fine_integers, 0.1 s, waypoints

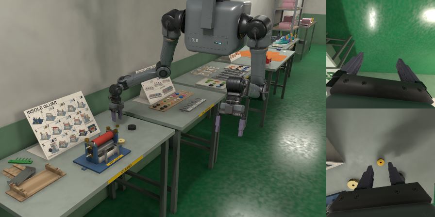R 158 -594 64, 0 0 -100, -99 16 0, 42. L 417 279 328, 34 8 -94, 2 100 9, 94. Base. Camera 1555 640 908, -79 -49 -38, -53 85 2
15847,-59421,6417,20327,-23937,-53,4232,41695,27918,32754,477,27883,1281,9400,0,0,0

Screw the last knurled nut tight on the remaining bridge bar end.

15847,-59421,4417,20329,-23937,-53,4232,41699,27921,32778,477,27883,1282,9400,4,11,-3
